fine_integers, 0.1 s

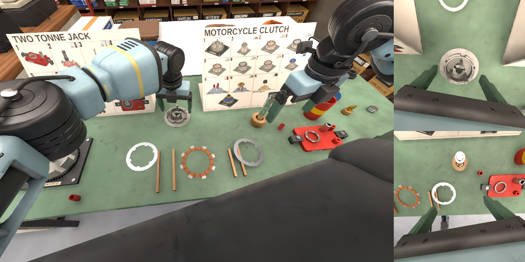R 376 -341 178, -1 0 -100, 0 -100 0, 110. L 602 -59 50, 1 1 -100, -37 -93 -2, 98. Base. Camera 203 -21 480, 53 -17 -83, -30 -95 0
37647,-34107,17804,-31385,-13,129,11000,60178,-5908,4995,-30697,5949,-57,9800,0,0,0

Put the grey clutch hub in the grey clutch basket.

37651,-34104,17807,-31384,-13,133,11000,60142,-5903,2942,-30699,6036,-31,9800,1,-1,0
